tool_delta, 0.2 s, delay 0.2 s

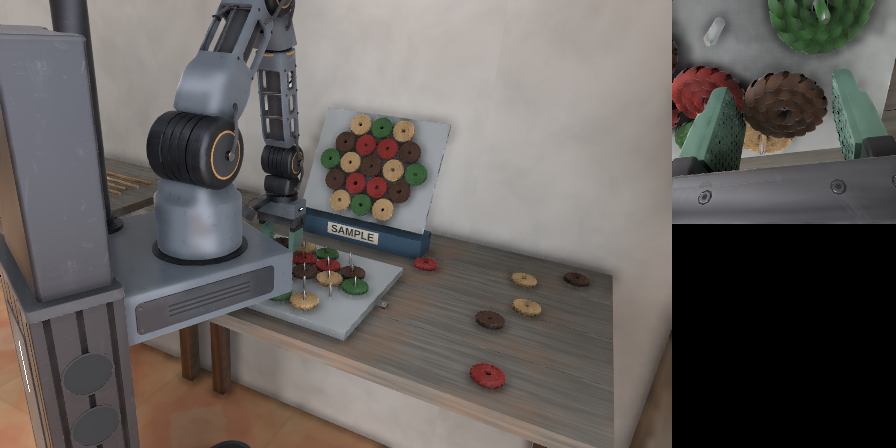R -97 468 1046, 0 100 0, -89 0 46, 62. Base. Camera 524, 2 37 93, 100 -6 0

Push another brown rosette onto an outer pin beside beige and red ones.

R500500484 B500500500
